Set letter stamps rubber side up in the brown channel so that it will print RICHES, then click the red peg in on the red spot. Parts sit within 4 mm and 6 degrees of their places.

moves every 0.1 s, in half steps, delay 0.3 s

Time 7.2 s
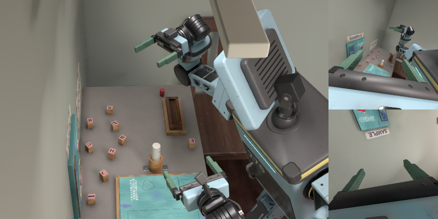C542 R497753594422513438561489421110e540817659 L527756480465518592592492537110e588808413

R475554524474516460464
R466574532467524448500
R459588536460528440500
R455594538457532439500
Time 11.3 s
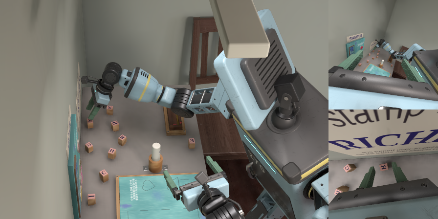C542 R440869651456589490477500597048e537842639 L527756480465518592592492537110e588808413

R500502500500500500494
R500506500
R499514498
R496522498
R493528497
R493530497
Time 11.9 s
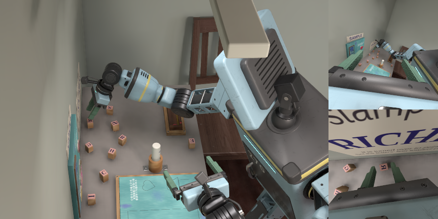C542 R440869651456589490477500597042e537842639 L527756480465518592592492537110e588808413

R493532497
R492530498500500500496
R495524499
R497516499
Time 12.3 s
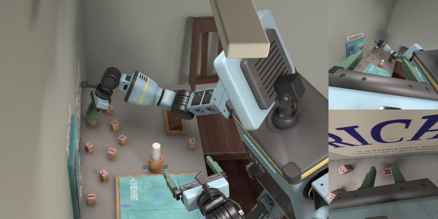C542 R439875650456589490477500597042e537844638 L527756480465518592592492537110e588808413

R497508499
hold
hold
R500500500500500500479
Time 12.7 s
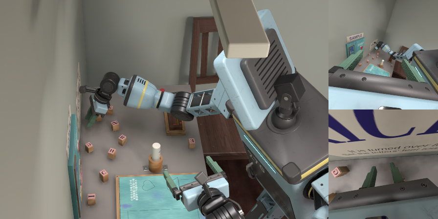C542 R438881650456589490477500597038e536844636 L527756480465518592592492537110e588808413

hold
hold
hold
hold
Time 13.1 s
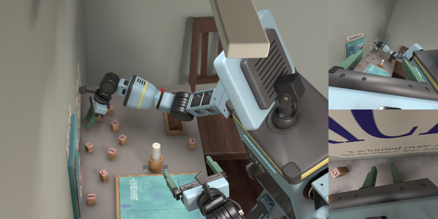C542 R438881650456589490477500597030e536844636 L527756480465518592592492537110e588808413

hold
R500490500500500500531
R503480501
R503466505e499496503
R509458511e500494507
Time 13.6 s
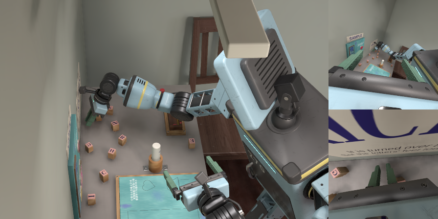C542 R438881650456589490477500597019e536844636 L527756480465518592592492537110e588808413

R520468525500498500500
R528486539500496500500
R534500545
R532504542500498500500
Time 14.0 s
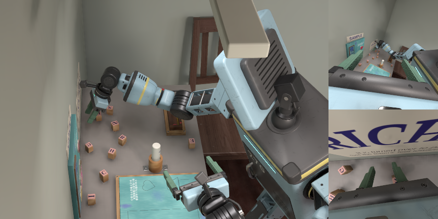C542 R439873651456589490477500597048e536843637 L527756480465518592592492537110e588808413

R522506529500498500500
R511504514500498500500
R504502507
hold
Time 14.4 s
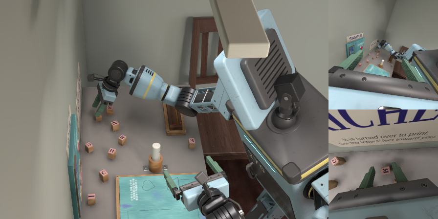C542 R446873660456589488475500597048e541843642 L527756481465518592592492537110e588808413

hold
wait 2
R499502498500500500493
R499506498
R498514497
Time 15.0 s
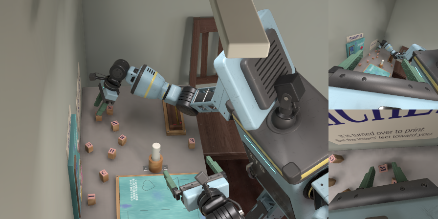C542 R447873661456589488474500597048e542843643 L527756480465518592592492537110e588808413

R498520497
R495524496
R493524497500500500497
R496520498
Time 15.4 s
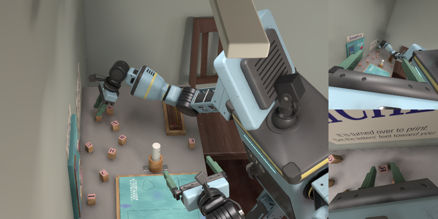C542 R446875661456589488474500597041e542843642 L527756480465518592592492537110e588808413

R497514499
hold
R500502500
R500500500500500500479
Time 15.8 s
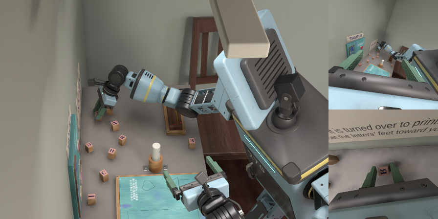C542 R445880660456589488474500597038e542844641 L527756480465518592592492537110e588808413

hold
hold
hold
hold
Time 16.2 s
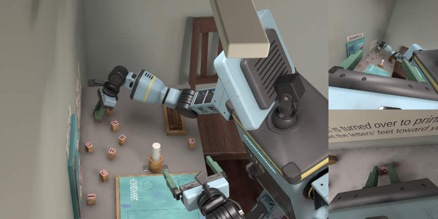C542 R445881661456589488474500597027e541844641 L527756480465518592592492537110e588808413

hold
R500490500
R503476501
R517452506500492500500
R537434511500480500500
R567432518500464500500
R597444526500450500500e549490539
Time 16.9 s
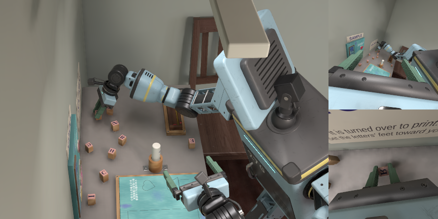C542 R445878661456589488474500597026e541844642 L527756480465518592592492537110e588808413

R616468531499442498500e560498534
R625488535499440498500e567500530
R631500536500438500500
R634500537500438500500
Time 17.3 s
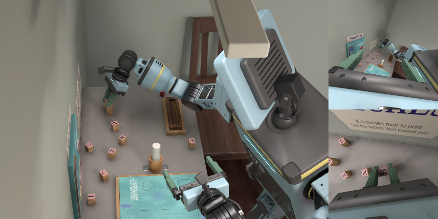C542 R459864664460589478451499587026e549841649 L527756480465518592592492537110e588808413

R635500539499438498500
R635500539499438498500
R632502538500438500500e583462537
R626500536500440500500e590444542
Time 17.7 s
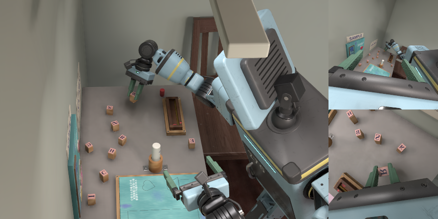C542 R487863671474589463417500556026e564841655 L527756480465518592592492537110e588808413

R608498533500448500500e574442535
R583498525500458500500e554452524
R549500515499474498500e532468514
R522504506499488498500e517480509
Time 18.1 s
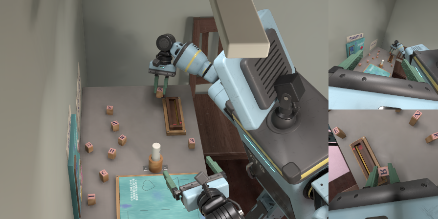C542 R515863679494589456401500513026e582833663 L527756480465518592592492537110e588808413

R507510500e510486506
R503512501e509488504
R501510502e505490504
R498506501e505490504
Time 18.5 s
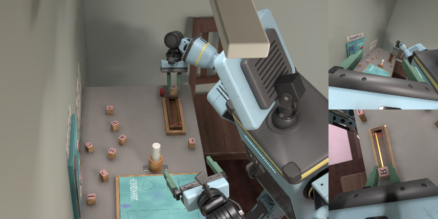C542 R527863683504589455400500492026e590826666 L527756480465518592592492537110e588808413

hold
R500502500
hold
hold
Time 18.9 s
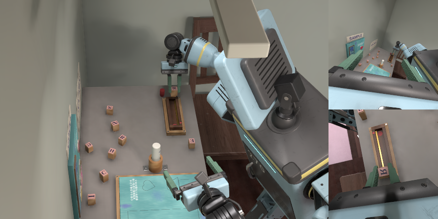C542 R527865683504589455400500491026e591823667 L527756480465518592592492537110e588808413

hold
R499504498
R498508497e505492501
R497514495e507488503
R499520494e507490503
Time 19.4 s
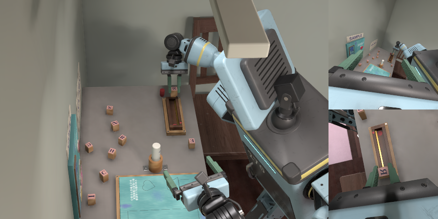C542 R527866683504589455400500492026e591823667 L527756480465518592592492537110e588808413

R500524496500502500500e505494501
R498520497e504492502
R499516498e502490503
R500512500e502490503
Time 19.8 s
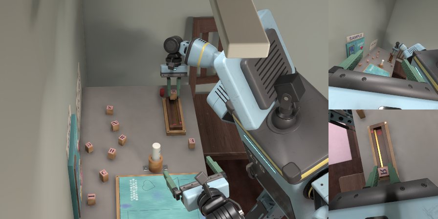C542 R526869682504589455400500492026e592821668 L527756480465518592592492537110e588808413

R498506501
R497504502
R497506502
R498508501
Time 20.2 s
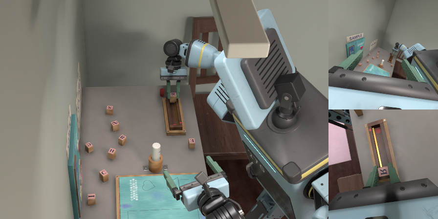C542 R526873681504589455400500492026e593819669 L527756480465518592592492537110e588808413

R499512503
R499514503
R499512503
R500508504
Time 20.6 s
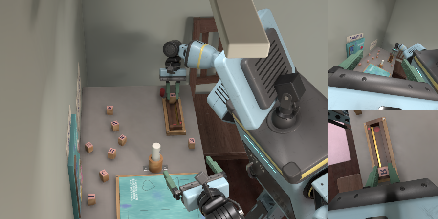C542 R526874682504589455400500492026e592820669 L527756480465518592592492537110e588808413

hold
hold
hold
hold
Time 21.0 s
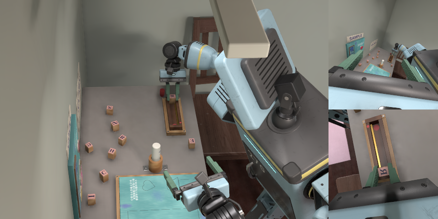C542 R526876682504589455400500492026e591820669 L527756480465518592592492537110e588808413

Re502480508
Re504468511
Re501462513
Re501456513
R502502503e498458513
Re501474506
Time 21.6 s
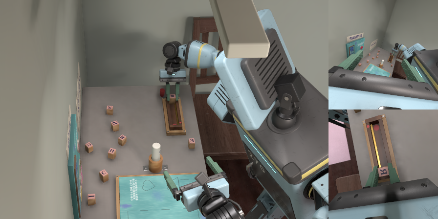C542 R526876682504589455400500492026e591817670 L527756480465518592592492537110e588808413

hold
hold
R501502502502502499510
R501498502
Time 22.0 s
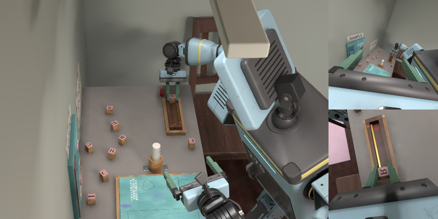C542 R526876682504589455400500492026e591809672 L527756480465518592592492537110e588808413

R500490500500500500500
R499476498500500500500
R495456491500504500500
R488442479500508500504
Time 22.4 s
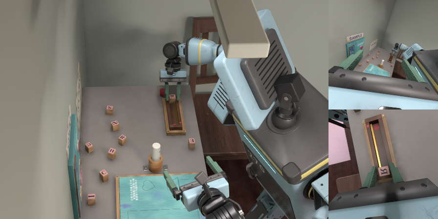C542 R526876682504589455400500493036e591809672 L527756480465518592592492537110e588808413

R474452453500518500500e516510495
R458472425500528500517e515528491
R445488404500534500500e508522493
R438496392499536498500
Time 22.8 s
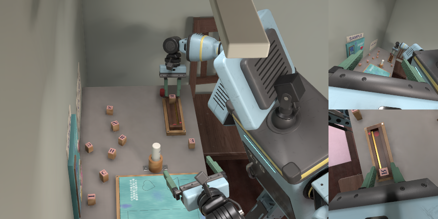C542 R524867680502589455400500495040e593806672 L527756480465518592592492537110e588808413

R435498387497538499500
R434500386498540501500
R435500387500540500500
R435500387500538500500e453496507
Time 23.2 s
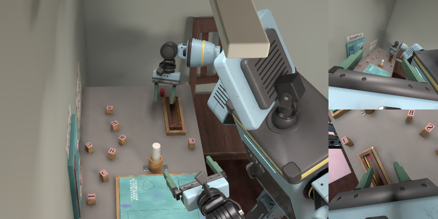C542 R513863661492590456402500519057e595811671 L527756480465518592592492537110e588808413

R435500387498538501500e437490507
R435502387497540499500
R436502389499540498500
R435500390500538500500
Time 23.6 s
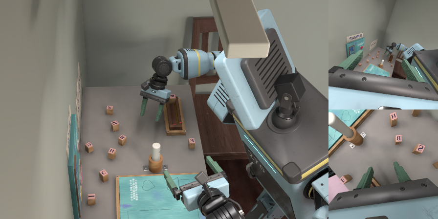C542 R499863636479590461412500547057e588812672 L527756480465518592592492537110e588808413

R436500392500538500500
R439502394500538500500
R445502404500534500500
R451500417500530500500
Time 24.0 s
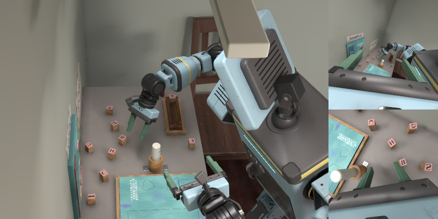C542 R485863611468589468429500571057e567808672 L527756481465518592592492537110e588808413

R453500425502530499500
R450502423502530499500
R447502415500532500500
R445510407500536500500
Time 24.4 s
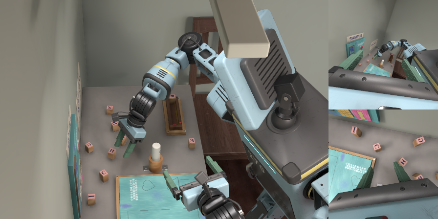C542 R473863590461589477449500586057e538792663 L527756480465518592592492537110e588808413

R443522401500538500500
R450532411500534500500
R462538432500526500500
R475534459501518502500
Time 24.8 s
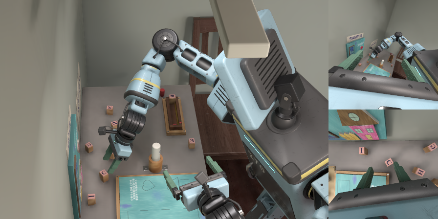C542 R462864571457589487472500596057e513776639 L527756481465518592592492537110e588808413

R489522481
R497508495500502500500
hold
hold
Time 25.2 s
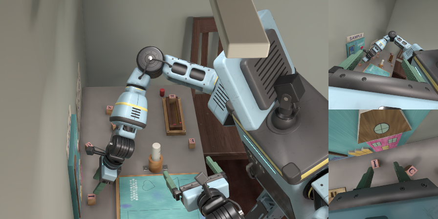C542 R454872555455589496492500600057e501778616 L527756480465518592592492537110e588808413

hold
R498500501
hold
hold
R500500493500500500484
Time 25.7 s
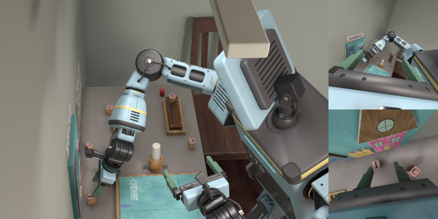C542 R453873554455589497493500600057e501778615 L527756480465518592592492537110e588808413

R499502487500498500500e498510497
R496506481500496500500e497510490
R496510481498496501500
R496514481
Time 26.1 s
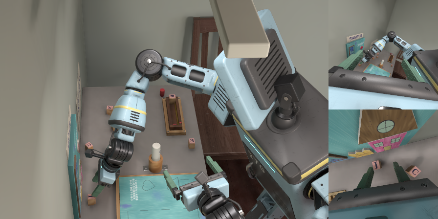C542 R453873554455589497493500600049e501778614 L527756481465518592592492537110e588808413

R495520487500498500500
R493522492
R493522497500498500497
R495516499
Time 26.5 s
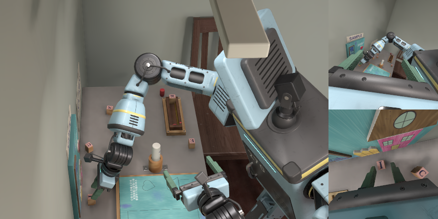C542 R452875550455589495490500599041e500781611 L527756480465518592592492537110e589808413

R497512499
hold
hold
R500500500500500500475
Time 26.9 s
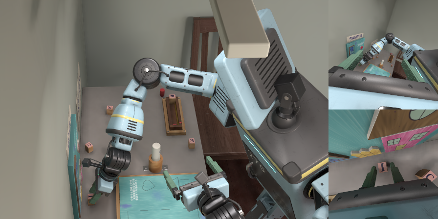C542 R451879548455589495489500599038e499783609 L527756480465518592592492537110e589808413

hold
hold
hold
hold
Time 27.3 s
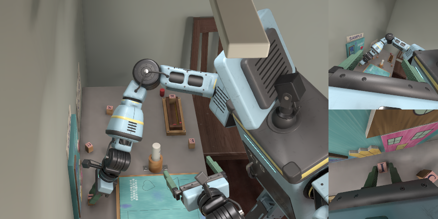C542 R451880548455589495489500599024e499784608 L527756480465518592592492537110e589808413

hold
R500488500
R504474502
R518448515
R538428533
R559416560
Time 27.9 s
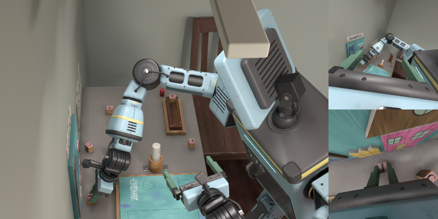C542 R451879548455589495489500599022e499783609 L527756480465518592592492537110e589808413

R576418585
R584440602
R585470608500502500500e586526637
R580498606e597560631
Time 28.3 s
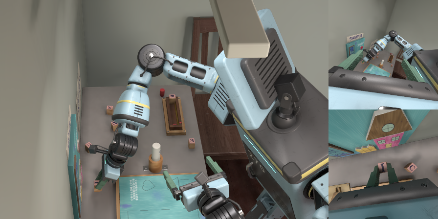C542 R458865556454589495489500599022e504774621 L527756480465518592592492537110e589808413

R572512601e605574614
R557516585e604584592
R543516565e605602568
R536516557e609624549
